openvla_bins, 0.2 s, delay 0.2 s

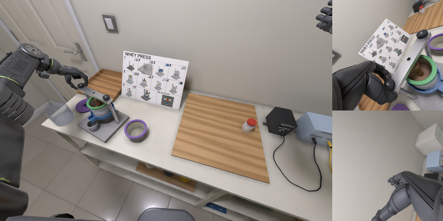R 335 -245 281, -24 -73 64, 92 4 40, 81, tips 13 -10 103, 18 89 104, 3 90 105, -11 90 102, -24 88 86. L -429 -125 652, 0 66 75, -75 50 -44, 34, tips 14 -17 104, 20 -63 105, 5 -63 105, -9 -35 49, -19 -35 45. Base. Camera 1495, 0 -66 -75

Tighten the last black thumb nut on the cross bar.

128 128 128 128 128 128 255 128 128 128 128 128 128 128 128 128 128 128 128 128 128 128 128 128 128 128 103 99 104 128 128 128 128 128 128 128 128 128 128 128 128 128 128 129 128 128 128
